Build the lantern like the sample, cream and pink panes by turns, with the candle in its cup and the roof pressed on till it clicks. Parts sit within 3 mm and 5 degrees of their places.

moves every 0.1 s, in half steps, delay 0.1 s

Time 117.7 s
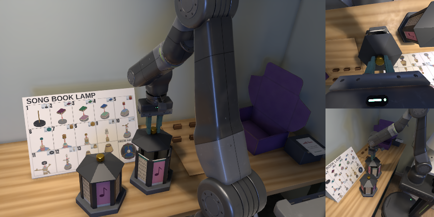C531 R505656468500600500405500468024e525530409

hold
R502498498
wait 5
R505504484500498500500
R510508471
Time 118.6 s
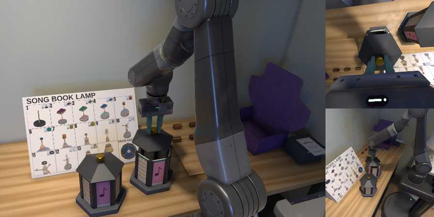C531 R506657468500600500405500468024e525530409

R510514471
R509516479
R505516490
R504514496
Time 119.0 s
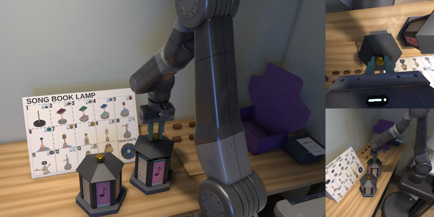C531 R507660463500600500405500467024e525529408

R500512498
R500510498
R502508498
R500508498
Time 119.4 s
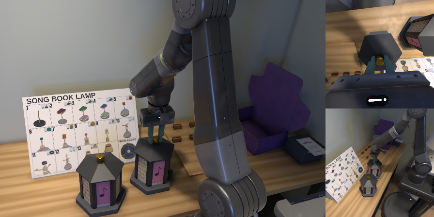C531 R507663463500600500405500467024e524530410

R500510498
R500514498
R500520498
R500524498
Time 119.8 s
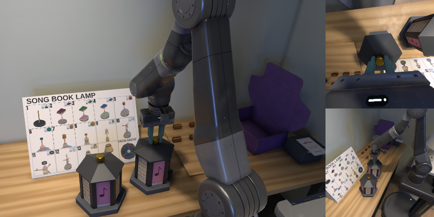C531 R507663463500600500405500467024e524530410

R502528498
R502532498
hold
R502530498498500498500
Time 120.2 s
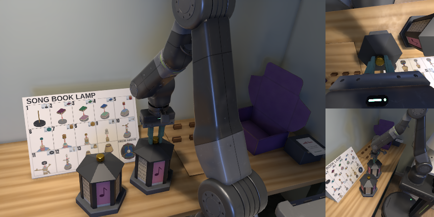C531 R507663463499600501406500467025e524531410

hold
hold
R502530498
hold
R502530498
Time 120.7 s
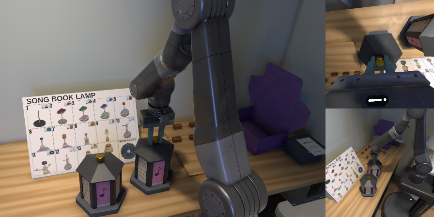C531 R507664463500600501406500467025e523531411

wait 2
R502532498
R502534498
R502534498
R500536498
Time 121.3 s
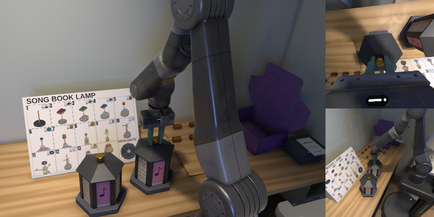C531 R507664463500600501406500467024e523531411

hold
hold
R500524498
R500514498
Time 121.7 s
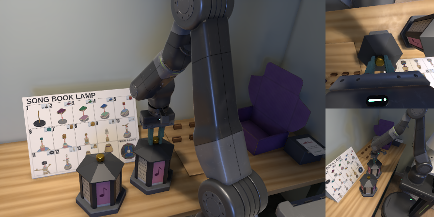C531 R507664463500600501406500467024e523531411

R500504498
R500496498
R500494498
hold
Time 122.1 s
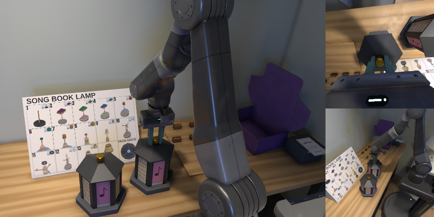C531 R507664463500600500406500467024e523531411

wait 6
R502498498
hold
hold
hold
R500498498500500500526
hold
hold
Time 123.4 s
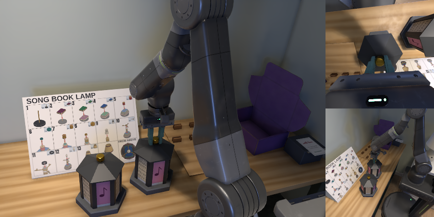C531 R507664463500600500406500467024e523531411

hold
hold
R502500498
R502494498
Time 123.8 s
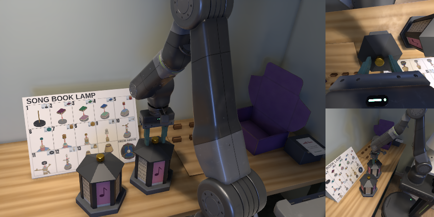C531 R507664463500600500406500467050e523531411

R502478498
R504456494500500500540
R505436488500500500540
R509426477502500500540
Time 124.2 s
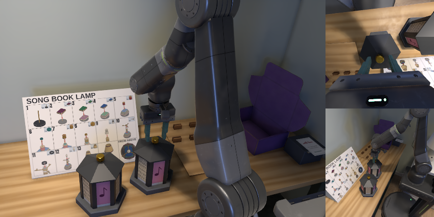C531 R508658463500600500406500467050e526529407

R514420463502500500540
R517422453500500500540
R517432453498500500540
R515448459498500500523
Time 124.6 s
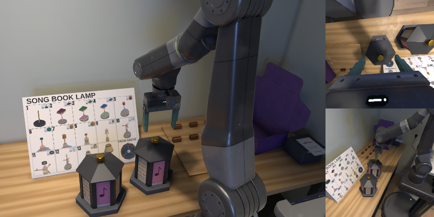C531 R510641455500600501406500467090e536523392

R512464469
R509476481500500500500
R503490492
hold
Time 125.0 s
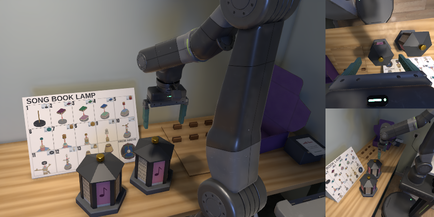C531 R513634449500600501406500467110e543520381

hold
hold
hold
hold
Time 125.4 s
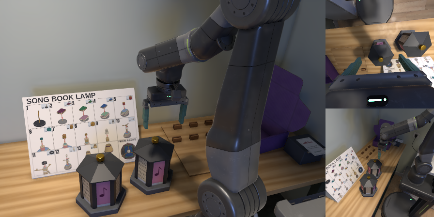C531 R513634449500600500406500467110e543520381

hold
hold
hold
hold
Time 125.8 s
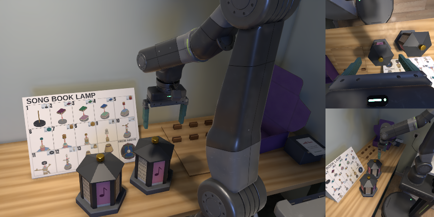C531 R512634449500600500406500467110e543520381

hold
hold
hold
hold
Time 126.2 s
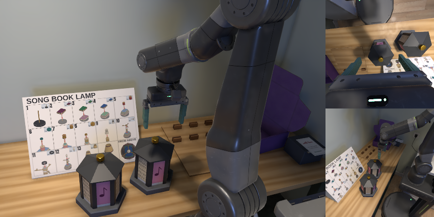C531 R512634449500600500406500467110e543520381

done
